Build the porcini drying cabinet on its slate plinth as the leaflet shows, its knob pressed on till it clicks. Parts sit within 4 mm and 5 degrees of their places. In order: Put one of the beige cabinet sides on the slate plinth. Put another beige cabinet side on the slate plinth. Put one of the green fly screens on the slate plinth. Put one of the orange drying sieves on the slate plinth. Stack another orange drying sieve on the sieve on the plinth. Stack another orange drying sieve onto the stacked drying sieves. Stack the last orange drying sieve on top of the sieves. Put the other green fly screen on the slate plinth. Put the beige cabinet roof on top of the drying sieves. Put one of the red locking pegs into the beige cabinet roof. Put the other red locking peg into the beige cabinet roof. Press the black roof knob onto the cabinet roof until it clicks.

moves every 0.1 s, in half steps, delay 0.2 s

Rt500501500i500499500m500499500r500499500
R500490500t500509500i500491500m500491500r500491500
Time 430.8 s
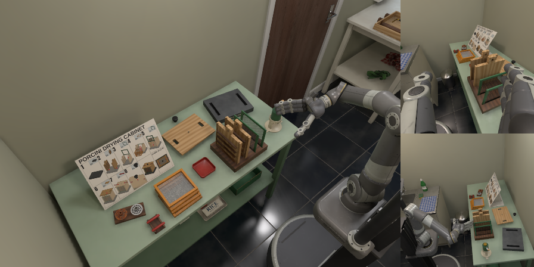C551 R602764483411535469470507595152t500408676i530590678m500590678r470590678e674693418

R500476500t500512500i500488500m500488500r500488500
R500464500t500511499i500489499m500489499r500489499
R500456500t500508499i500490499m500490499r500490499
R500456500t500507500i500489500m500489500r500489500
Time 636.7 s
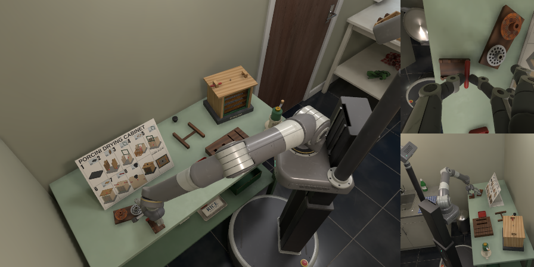C551 R442830395486597518441478578005t500484675i530600673m500512678r470604673e525696381

R512486516r500496502
R525472534499500502500
R538456552497502501500
R546444566497502501500r500497501
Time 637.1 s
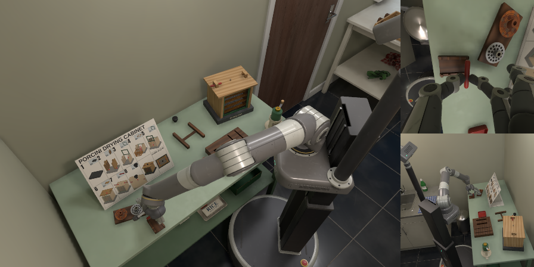C551 R444827399486597517441477578005t500484675i530595676m500512678r470599675e526691382

R550440572497502501500
R554440572497502501500
R552440571497502501500r500498501
R552440571497502501500
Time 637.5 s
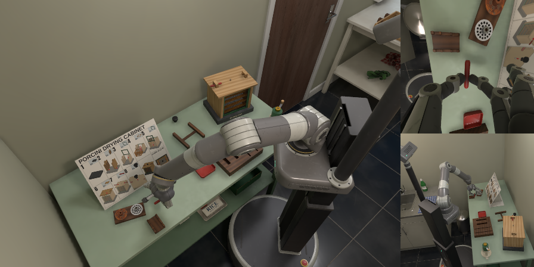C551 R454815412484598515443478579005t500484675i530595677m500512678r470596676e529677388

R551440573496502500500
R551442573
R552442571498504499500
R551440570497504501500
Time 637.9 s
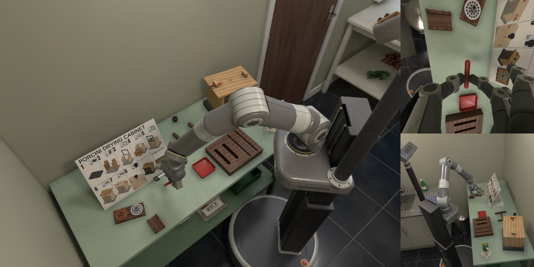C551 R467800430483598513444480580005t500484675i530595677m500512678r470595677e536654404

R551440570497502501500
R551440573497502501500
R551442573498502499500
R552444571498502499500
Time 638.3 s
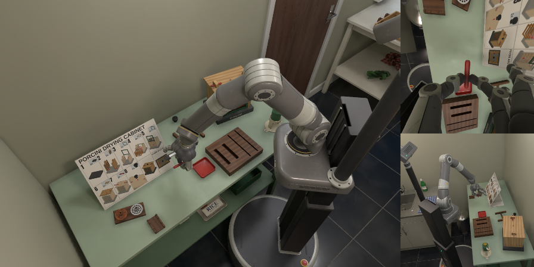C551 R477789444482598511445481582005t500484675i530595677m500512678r470595677e544644414

R553448574498502499500
R556452578498502499500
R557458580498504499500
R557464580
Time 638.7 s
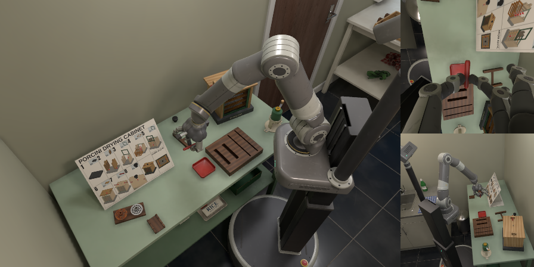C551 R489776460481598509447482583005t500484675i530595677m500512678r470595677e557633426

R557470583501502498500
R559476584504502497500
R558482586504504497500
R561490585504504497500
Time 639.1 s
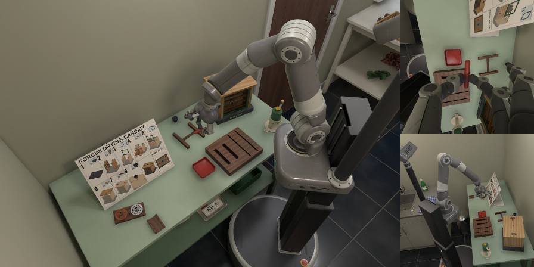C551 R501769479481598509448482584005t500484675i530595677m500512678r470595677e568627435

R560494587505504496500
R560498587505504496500
R558500586506502497500
R560500587506502497500
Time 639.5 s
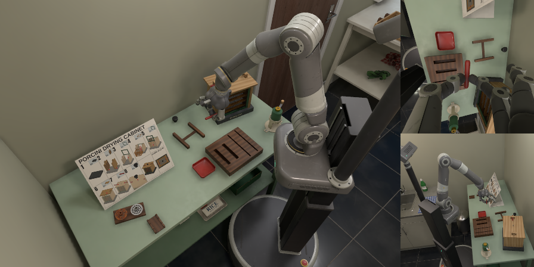C551 R515766498484598512450481584005t500484675i530595677m500512678r470595677e573626441

R560500587506504497500
R559500589506504497500
R557500588506504497500
R557500588506504497500e487512529
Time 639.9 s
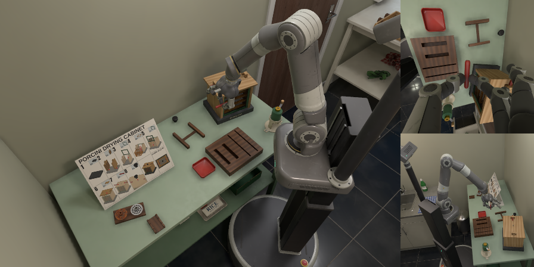C551 R530766520486598517451478585005t500484675i530595677m500512678r470595677e573627450

R557500588509502496500
R557500588509502496500
R557500588508504498500
R556500589508504498500
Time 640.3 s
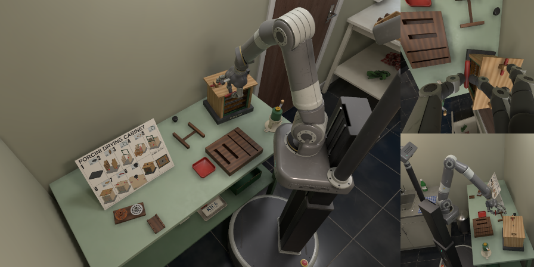C551 R541766538489597522452476584005t500484675i530595677m500512678r470595677e571629455

R556500589509504496500
R555500588509504496500
R555500588506502497500
R556502589505502496500
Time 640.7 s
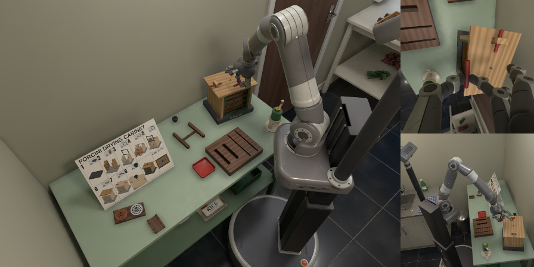C551 R555766560492596528454472584005t500484675i530595677m500512678r470595677e570634468

R553508592499504493500
R548512592491504491500
R542518591483504489500
R538522589478504486500
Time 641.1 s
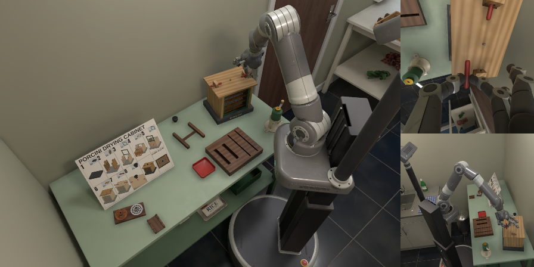C551 R567768581498597526455476586005t500484675i530595677m500512678r470595677e567642484

R532526579475504487500
R528528570477502488500
R521532550484502491500
R508538523493502496500
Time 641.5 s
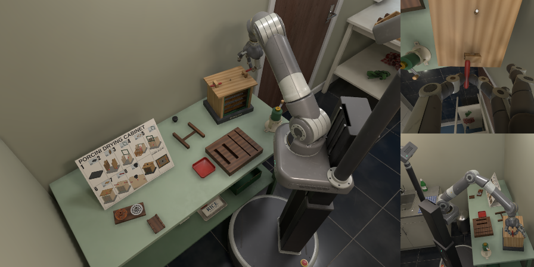C551 R574773596507599509456495589005t500484675i530595677m500512678r470595677e564657499

R500532504
hold
hold
hold
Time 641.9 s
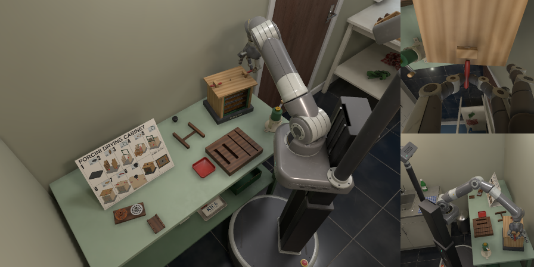C551 R576780601511599503456502590005t500484675i530595677m500512678r470595677e564669509

hold
R498502499
R499506497499500502500
R497508496
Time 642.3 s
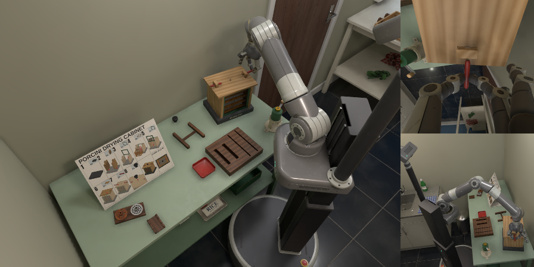C551 R576780601510599504456501590005t500484675i530595677m500512678r470595677e564669509

R495506497497500501500
R489504494
R489502494
R490500493
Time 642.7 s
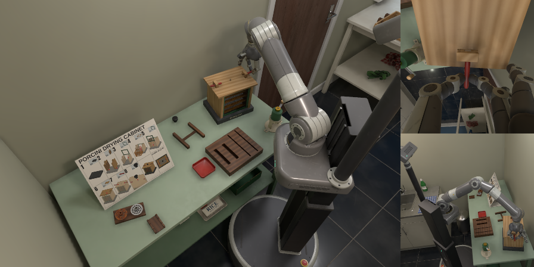C551 R575782600510600502456502590005t500484675i530595677m500512678r470595677e564670510

R491500495
R489502494
R489502494
R491500495
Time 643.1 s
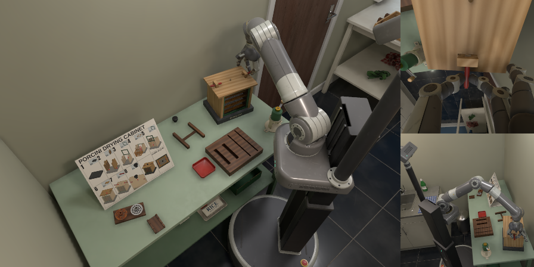C551 R572782599510600502456502590005t500484675i530595676m500512678r470595677e563669509

R495500497
hold
Rt500511495m500485494
hold
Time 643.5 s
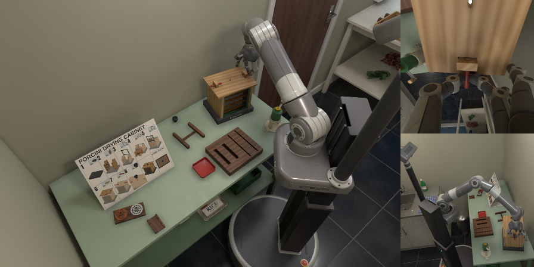C551 R571782598510600503456502590005t500484675i530595676m500512678r470595677e562669508

Rt500508497m500489496
Rt500502500m500497499
Rt500499500m500500499
Rt500497500m500502499
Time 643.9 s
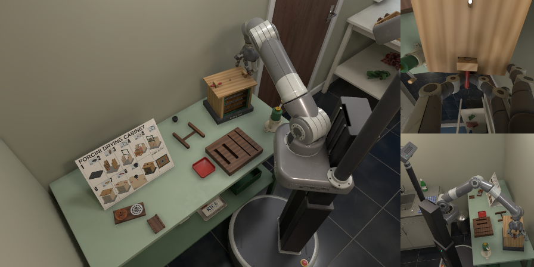C551 R571782598509600502456502590006t500484675i530595676m500513678r470595677e562669508

Rt500496500m500503500
Rt500495500i500502499m500505500r500502499
Rt500495500i500513493m500505500r500516491
Ri500515492m500504500r500519489
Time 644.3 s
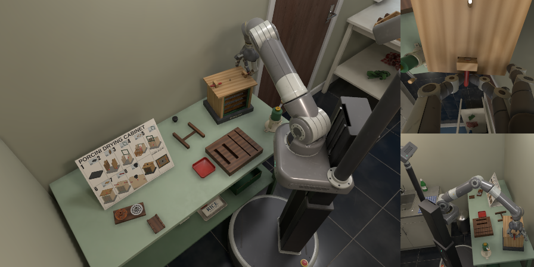C551 R571782598509600502456502590013t500480676i530595676m500516678r470595677e562669508

Ri500523485r500519488
Ri500516489r500515489
R504500502i500513490r500512491
R520500509497500505500i500507494r500509493
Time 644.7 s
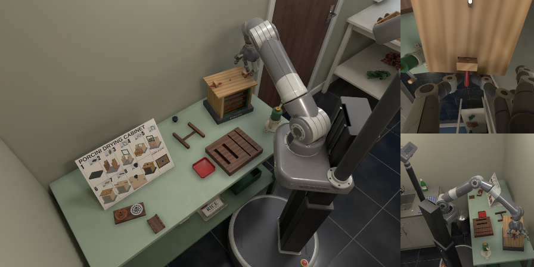C551 R571782598510600502456502590019t500477676i530614666m500519678r470614666e562669508

R539498516495500509500
R551498519495500513500i500503498
R551498511495500513500
R539498491
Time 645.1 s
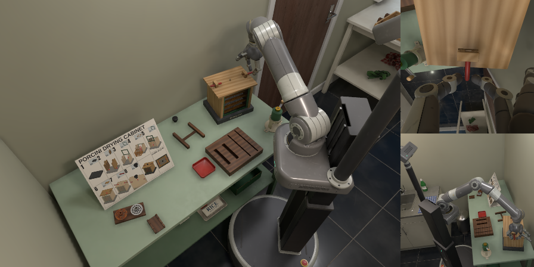C551 R578782601504600499456502590020t500477676i530624658m500520678r470624658e569670512

R520500475498500504500e505482491
R499498477
R485498485i500501499
R481500490
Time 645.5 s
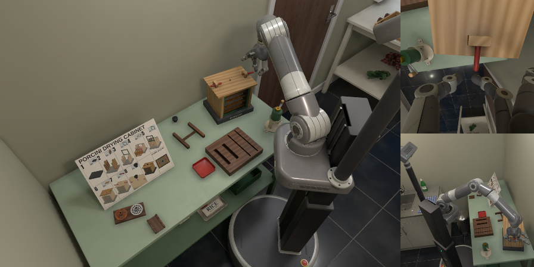C551 R583782598500600498456502590020t500477676i530624658m500520678r470624657e572668512

R481500492
R480500491i500502498
R481500490
R482500491
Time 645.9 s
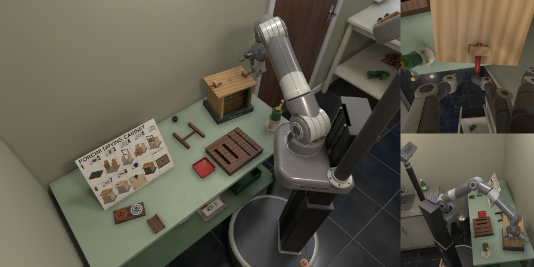C551 R579782596500600498456502590020t500477676i530623658m500520678r470624657e570667511

R486500492
R491500495
hold
hold
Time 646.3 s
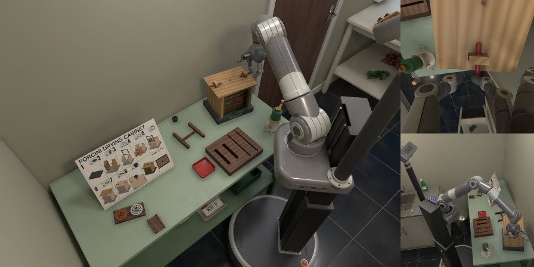C551 R576782594500600498456502590020t500477676i530623659m500520678r470624657e569666509

R502496501
R505480503
R504462502503498499500t500496500m500506500
R483458493512490502500t500487500m500514500
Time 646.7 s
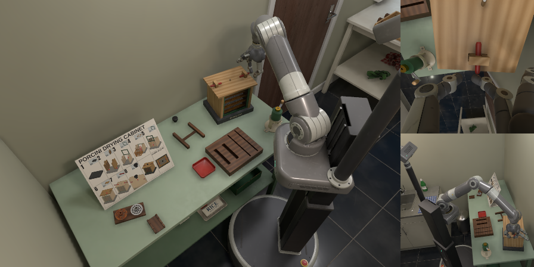C551 R576780595500600498456502590020t500477676i530623659m500520678r470624657e569665509

R459464483520482504500t500486500m500515500
R445470475525478504500
R439476474527478505500t500494500
R436480475527476505500
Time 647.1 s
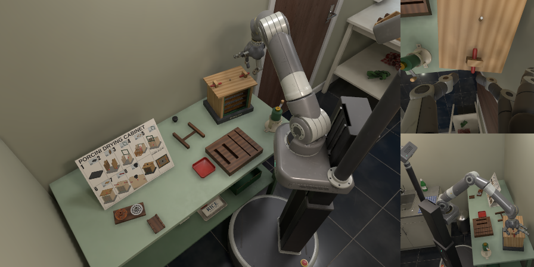C551 R571773593497600509448491585043t500466676i530623659m500532678r470624657e569657502

R433484473525474504500
R426490469521472502500
R421494469521472502500
R419498470521472502500
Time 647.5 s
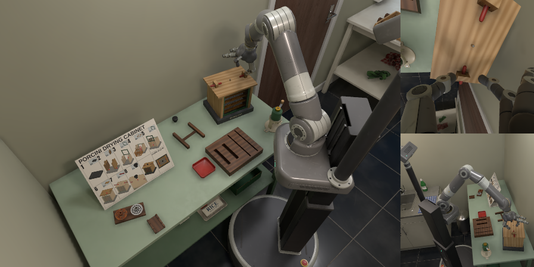C551 R556769587490596527433474570050t500463676i530623659m500535678r470624657e569646490

R415500468520470501500
R412500469519470499500
R412500469519470499500
R409502467516468500500
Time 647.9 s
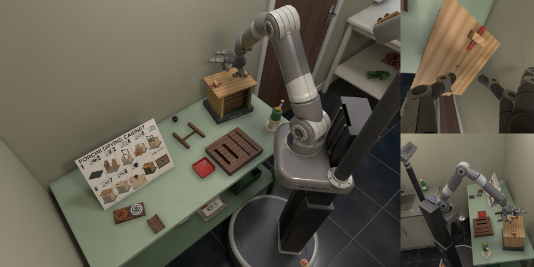C551 R535768580481590540419463545050t500463676i530623659m500536678r470624657e569640481

R409500467514468499500
R407500466514466496500
R403500466512466495500
R401500465509466496500
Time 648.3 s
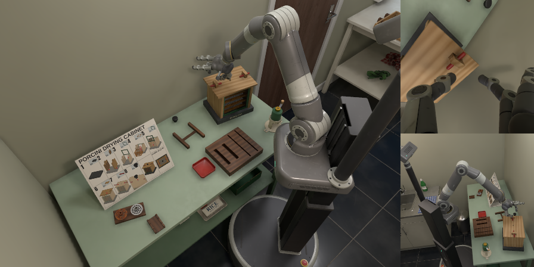C551 R514768572472585544410461518050t500463676i530623659m500536678r470624657e566640479

R404504467507466495500
R408510469508466493500
R413520471507466492500
R421534473507466490500
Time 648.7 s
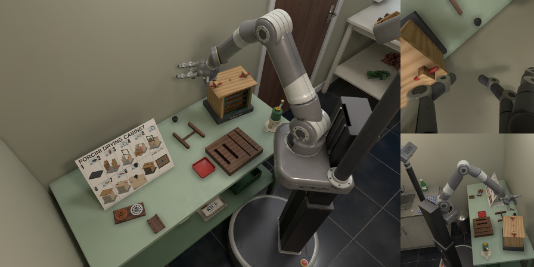C551 R495769565466584542407464495050t500463676i530623659m500536678r470624657e562642479

R430546478507466490500
R441560479507466490500
R451572485507468490500
R459584487506468489500
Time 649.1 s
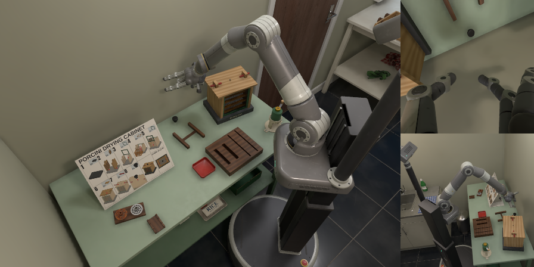C551 R476780559462585536410474465050t500463676i530623659m500536678r470624657e551651483

R467594489506466489500
R469598490507466490500
R469596490507468490500
R470594488507468490500
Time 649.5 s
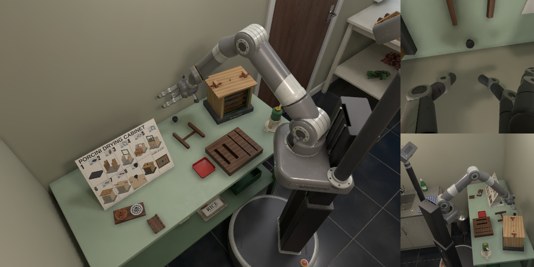C551 R468800556461587531420484442050t500463676i530623659m500536678r470624657e545666492

R472590489507470490500
R477572492505476491500
R485548494503484495500
R495524497503492499500
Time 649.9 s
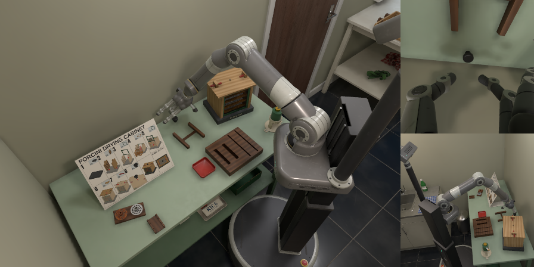C551 R461819554462589526434493425050t500463676i530623659m500536678r470624657e539682498

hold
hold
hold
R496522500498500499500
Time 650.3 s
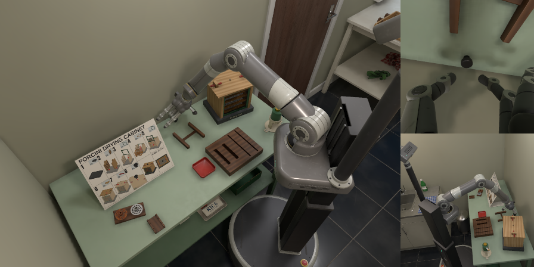C551 R461822554461588526437495423050t500463676i530623659m500536678r470624657e538684499

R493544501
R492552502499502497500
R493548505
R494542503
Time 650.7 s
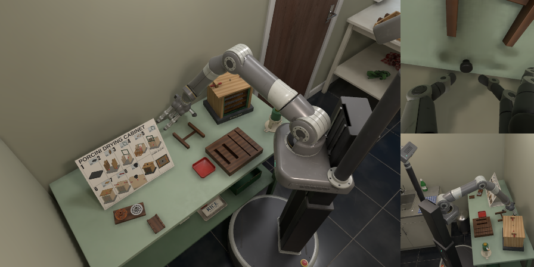C551 R459830554462589525436495423050t500463676i530623659m500536678r470624657e536691500

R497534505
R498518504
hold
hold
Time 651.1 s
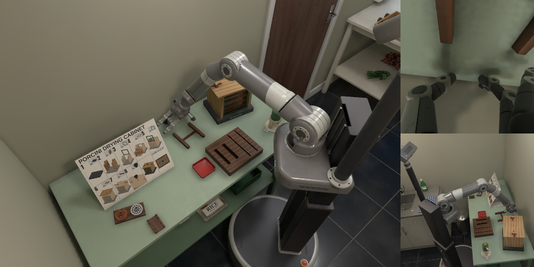C551 R459838555463589525436495423050t500463676i530623659m500536678r470624657e534698500

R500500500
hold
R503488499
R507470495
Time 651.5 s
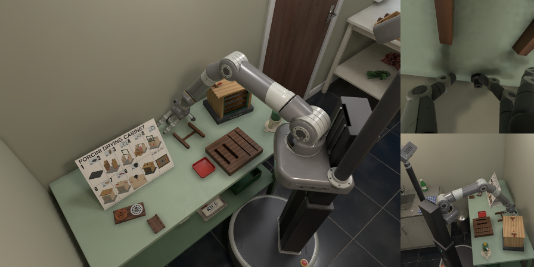C551 R458837555463589525436495423050t500463676i530623659m500536678r470624657e534698500

R505460491503500504500
R501462489505500507500t500501500i500502498m500499500
R494472490509502509500t500502500m500498500
R488486489510502510500t500501500m500500501
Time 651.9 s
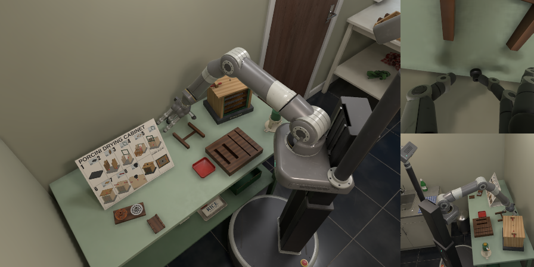C551 R459830553460588527436494423050t500463676i530623659m500536678r470624657e535691499

R483496486511502513500t500502500i500502498m500498500e489498487
R483496489513504514500t500506499i500499500m500491498r500496503e491502491
R485496490513504514500t500501500i500503497m500499500r500500499e489502487
R483496489513502514500t500505499i500502498m500493499r500498501e486506488
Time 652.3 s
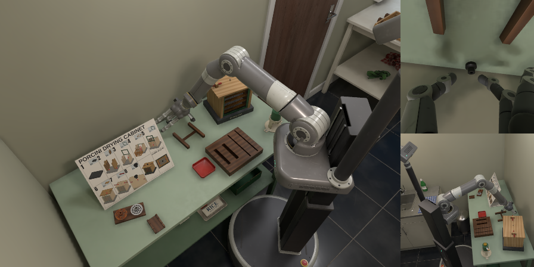C551 R456828551453581535435495424045t500465676i530621660m500533678r470623658e533689496

R483498489513502514500t500499500i500503497m500503501r500503498e488508489
R482498491512502516500i500503497e488510489
R485498490511502513500t500498501r500502499e489512492
R487498491510502510500i500507494e490510493
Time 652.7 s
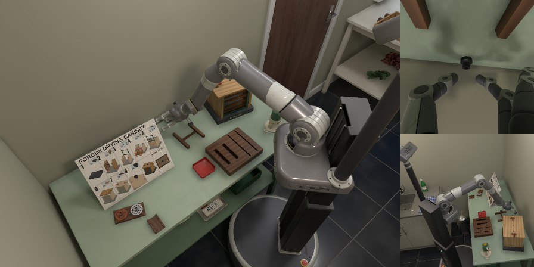C551 R452827549446573542434495425040t500467675i530619662m500530677r470624657e531690494

R492500493507502508500e490510493
Ri500505496e498504499
Ri500503497
hold
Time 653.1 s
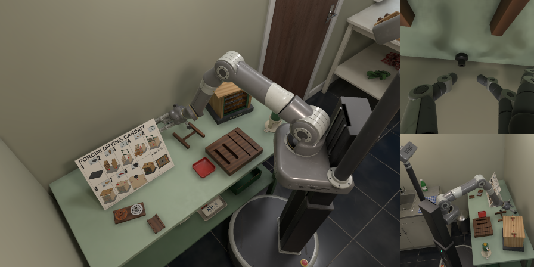C551 R450826548442566548433495426044t500465676i530624658m500532678r470625657e529692492

hold
hold
hold
hold
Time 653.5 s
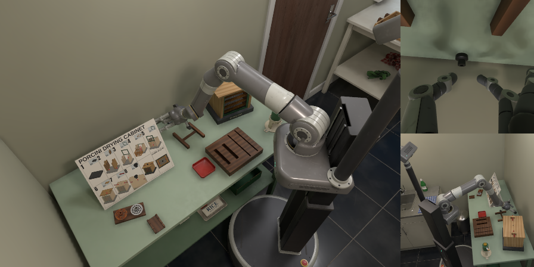C551 R450826548442566548433495426044t500465676i530625657m500532678r470625657e529693492

hold
R502512505
R505522512498500499500
R508526515
R506522514499502497500
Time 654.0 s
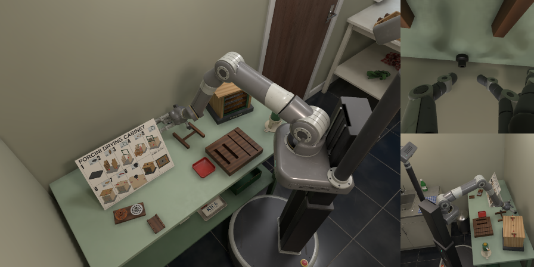C551 R450828548442566547433495426044t500465676i530625657m500532678r470625657e529693493

R505514507
R502504501500500500500
hold
hold
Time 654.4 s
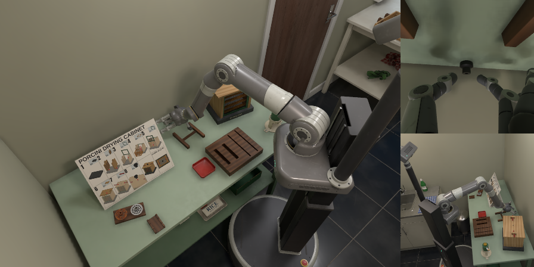C551 R451832551443567547433495426044t500465676i530625657m500532678r470625657e529697494

hold
hold
R496506503
R492512507
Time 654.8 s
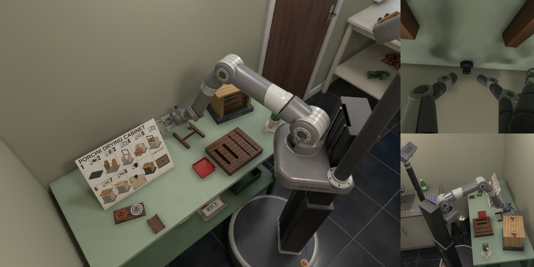C551 R452832551443567547433495426044t500465676i530625657m500532678r470625657e529698494

R492516507
R493516505502500501500
R494514506
R494510506
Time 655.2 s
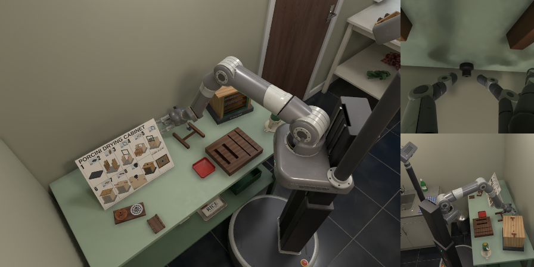C551 R450835552443567547433495426044t500465676i530625657m500532678r470625657e528702495

R496508503
hold
hold
hold
